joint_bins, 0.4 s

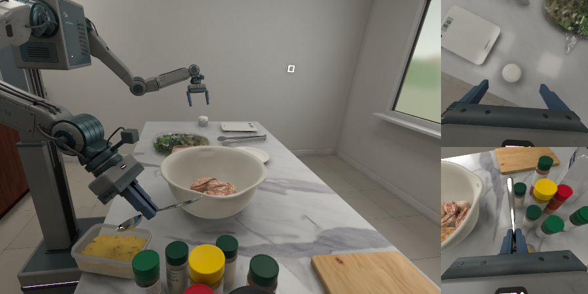R joints -14 73 72 76 -30 -4, 511 -803 141, 62 -22 -75, -25 -96 7, 6. L joints 37 13 72 33 -101 110, 707 283 139, 15 -36 -92, -95 -32 -2, 110. Torso joints 939. Camera 574 -1234 462, 17 91 -38, 98 -17 5

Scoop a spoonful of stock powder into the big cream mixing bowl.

114 131 131 133 146 131 0 128 128 128 128 128 128 255 128
